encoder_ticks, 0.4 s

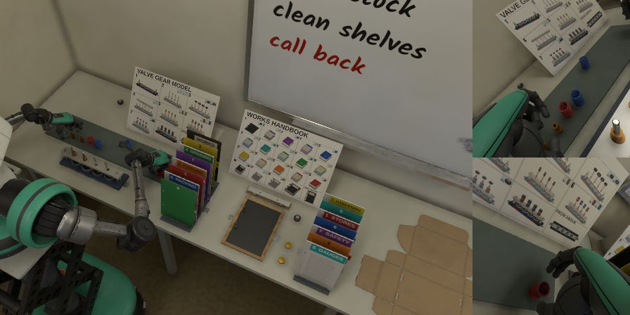R joints 34 39 -48 97 17 -69 59, 538 -201 69, 0 1 -100, 97 -23 0, 47, tips 15 16 125, 24 78 125, 6 78 125, -10 40 66, -21 39 59. L joints 19 48 -29 101 55 -50 5, 501 217 86, -1 -16 -99, -92 38 -5, 20, tips 17 -23 106, 17 -71 107, 6 -44 74, -10 -40 65, -21 -39 59. Torso joints 297. Base. Camera -273 -937 1576, 54 25 -80, 46 -89 3
2438,2496,1502,3151,2240,1259,2723,47,15,16,125,24,78,125,6,78,125,-10,40,66,-21,39,59,2270,2597,1721,3194,2669,1479,2108,20,17,-23,106,17,-71,107,6,-44,74,-10,-40,65,-21,-39,59,297,0,0,2048

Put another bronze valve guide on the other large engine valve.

2438,2496,1502,3152,2240,1259,2723,46,15,16,125,24,78,125,6,78,125,-10,41,66,-21,39,59,2299,2570,1713,3044,2730,1534,1991,20,17,-22,106,16,-71,107,6,-44,74,-10,-40,66,-21,-39,60,297,0,0,2048
